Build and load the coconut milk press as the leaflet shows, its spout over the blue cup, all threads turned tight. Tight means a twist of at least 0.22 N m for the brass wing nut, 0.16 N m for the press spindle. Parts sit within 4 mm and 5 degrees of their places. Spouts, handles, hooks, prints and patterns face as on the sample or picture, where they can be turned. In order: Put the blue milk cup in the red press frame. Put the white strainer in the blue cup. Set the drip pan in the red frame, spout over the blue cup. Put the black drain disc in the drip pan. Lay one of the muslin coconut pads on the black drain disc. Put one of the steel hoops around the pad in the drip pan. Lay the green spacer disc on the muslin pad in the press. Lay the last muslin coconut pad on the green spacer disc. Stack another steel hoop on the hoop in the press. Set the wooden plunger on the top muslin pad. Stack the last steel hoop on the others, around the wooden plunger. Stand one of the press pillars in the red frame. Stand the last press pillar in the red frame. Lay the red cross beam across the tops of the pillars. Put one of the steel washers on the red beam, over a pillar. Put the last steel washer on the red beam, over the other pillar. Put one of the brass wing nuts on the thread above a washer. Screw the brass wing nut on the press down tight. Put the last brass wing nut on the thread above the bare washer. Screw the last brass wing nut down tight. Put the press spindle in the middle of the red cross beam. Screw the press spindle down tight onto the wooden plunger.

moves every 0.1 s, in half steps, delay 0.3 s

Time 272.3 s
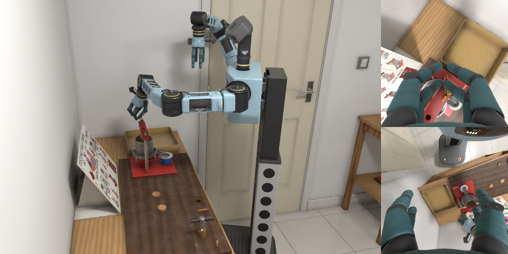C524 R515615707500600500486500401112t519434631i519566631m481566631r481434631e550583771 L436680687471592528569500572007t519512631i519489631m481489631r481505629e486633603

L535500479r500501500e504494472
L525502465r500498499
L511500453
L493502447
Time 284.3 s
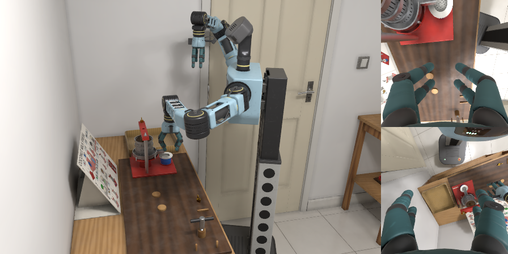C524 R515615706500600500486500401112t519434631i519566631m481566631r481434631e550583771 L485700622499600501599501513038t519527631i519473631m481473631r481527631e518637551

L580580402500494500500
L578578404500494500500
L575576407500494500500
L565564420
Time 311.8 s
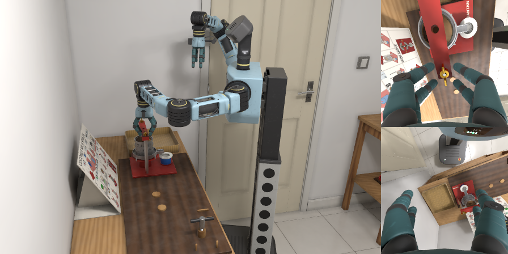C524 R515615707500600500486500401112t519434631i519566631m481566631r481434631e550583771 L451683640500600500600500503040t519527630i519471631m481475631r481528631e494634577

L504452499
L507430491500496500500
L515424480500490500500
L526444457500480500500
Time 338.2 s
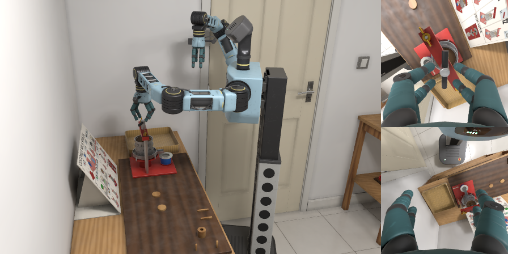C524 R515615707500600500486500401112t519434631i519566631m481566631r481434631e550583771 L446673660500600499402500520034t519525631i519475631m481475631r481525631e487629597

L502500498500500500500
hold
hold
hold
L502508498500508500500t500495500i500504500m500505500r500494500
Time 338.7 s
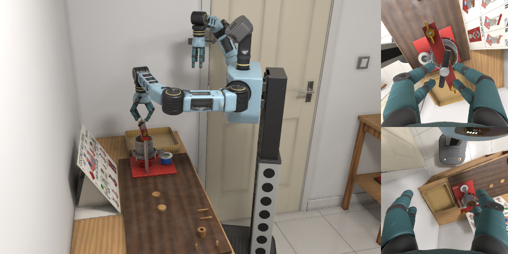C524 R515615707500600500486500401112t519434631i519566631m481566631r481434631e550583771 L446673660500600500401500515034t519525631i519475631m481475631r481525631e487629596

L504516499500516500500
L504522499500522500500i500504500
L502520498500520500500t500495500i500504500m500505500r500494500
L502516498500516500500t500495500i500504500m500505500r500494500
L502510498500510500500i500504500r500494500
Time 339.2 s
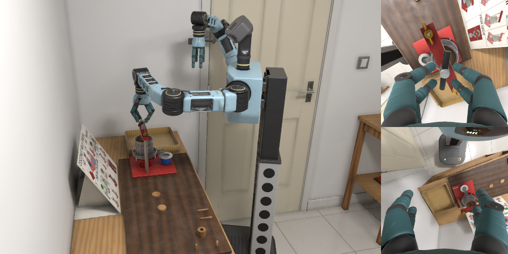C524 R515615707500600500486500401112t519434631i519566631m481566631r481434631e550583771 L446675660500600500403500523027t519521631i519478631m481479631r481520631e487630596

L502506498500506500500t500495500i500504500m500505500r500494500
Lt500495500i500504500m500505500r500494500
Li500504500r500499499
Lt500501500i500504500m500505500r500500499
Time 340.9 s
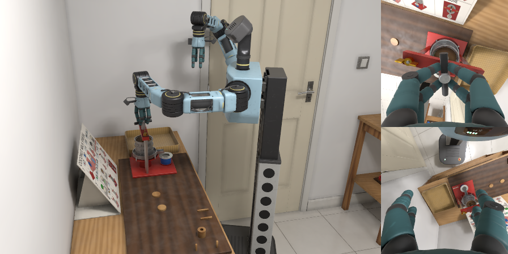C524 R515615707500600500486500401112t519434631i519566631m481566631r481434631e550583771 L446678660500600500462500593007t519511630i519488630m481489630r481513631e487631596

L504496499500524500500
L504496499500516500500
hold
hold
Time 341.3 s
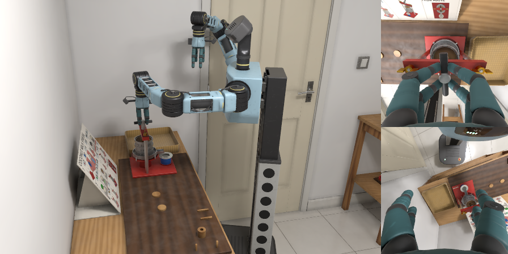C524 R515615707500600500486500401112t519434631i519566631m481566631r481434631e550583771 L446678660500600500482500598007t519511630i519488630m481490630r481513631e487631596

Lm500533477
hold
Lt500484492i500528484m500526485r500471483
Lt500494498i500510496m500510496r500489496
Lt500501500i500499500m500499500r500501500
Lt500503500i500497500m500497500r500503500
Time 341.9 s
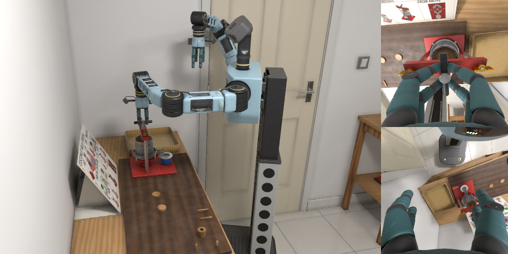C524 R515615707500600500486500401112t519434631i519566631m481566631r481434631e550583771 L446678660500600500486500599009t519512630i519487631m481489631r481514631e487631596

Lt500505500i500495500m500495500r500505500
Lt500518500i500483500m500480500r500516499
Lt500525501i500476500m500474500r500524499
Lt500520501i500480500m500478500r500519500
Li500489500r500511500
Lm500495500
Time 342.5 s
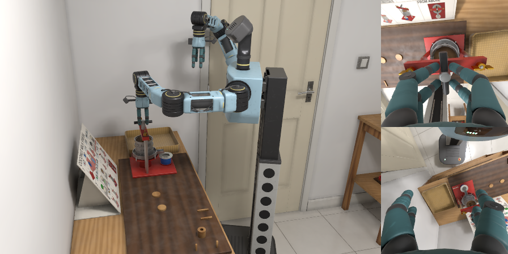C524 R515615707500600500486500401112t519434631i519566631m481566631r481434631e550583771 L446678660500600500487500599029t519523631i519478631m481479631r481523631e487631596

L502496498
L502480498i500499500
L502458498
L506430499
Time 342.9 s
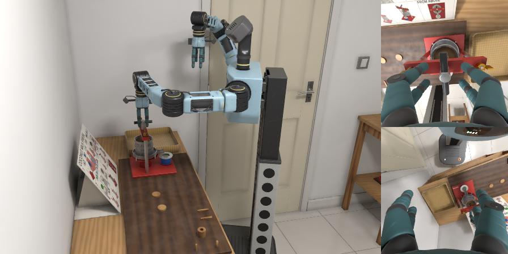C524 R515615707500600500486500401112t519434631i519566631m481566631r481434631e550583771 L446678660500600500487500599059t519538631i519463631m481462631r481538631e487631596

L512412500
L527416496
L545434492e509464479
L566464487500500500500e513468461
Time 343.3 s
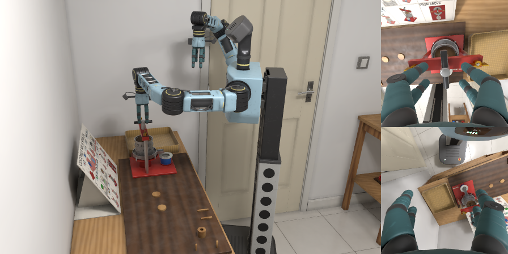C524 R515615707500600500486500401112t519434631i519566631m481566631r481434631e550583771 L447670660500600500487500599059t519538631i519462631m481462631r481538631e487626596

L581488485e514482456
L577504484e514496456
L562510486
L539508493500500498500
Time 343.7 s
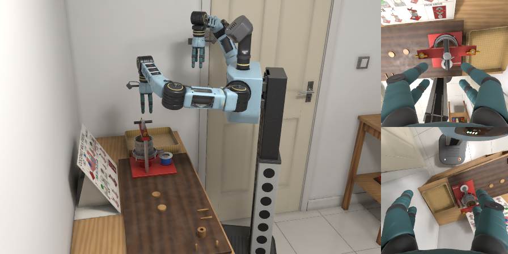C524 R515615707500600500486500401112t519434631i519566631m481566631r481434631e550583771 L455659658499600500487500599059t519538631i519462631m481462631r481538631e489621590

hold
hold
hold
hold
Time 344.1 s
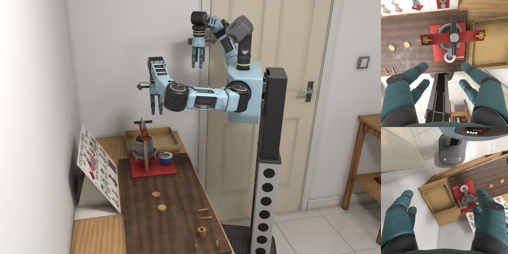C524 R515615707500600500486500401112t519434631i519566631m481566631r481434631e550583771 L465660656499600500487500599059t519538631i519462631m481462631r481538631e491621586

hold
hold
L502500498
hold
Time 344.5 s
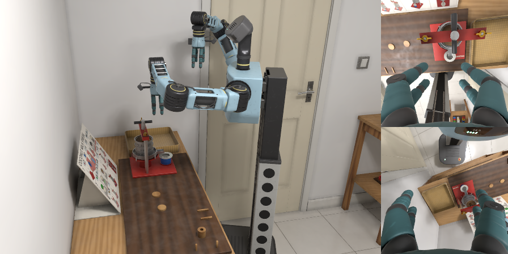C524 R515615707500600500486500401112t519434631i519566631m481566631r481434631e550583771 L465660656500600500487500599059t519538631i519462631m481462631r481538631e491621586

hold
hold
hold
hold
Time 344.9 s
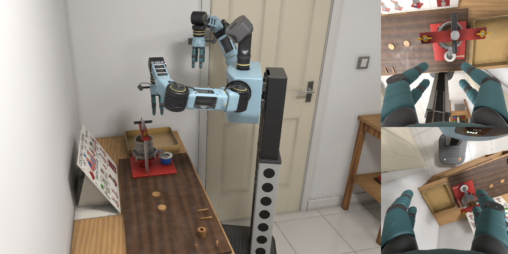C524 R515615707500600500486500401112t519434631i519566631m481566631r481434631e550583771 L465661656500600500487500599059t519538631i519462631m481462631r481538631e491621586

hold
hold
hold
hold
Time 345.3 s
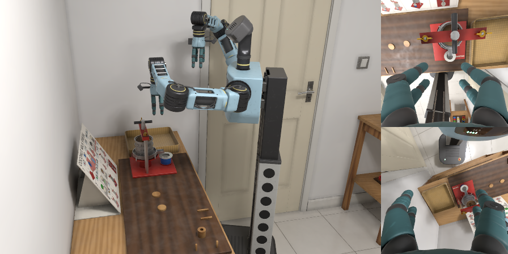C524 R515615707500600500486500401112t519434631i519566631m481566631r481434631e550583771 L465661656500600500487500599059t519538631i519462631m481462631r481538631e491621586

done
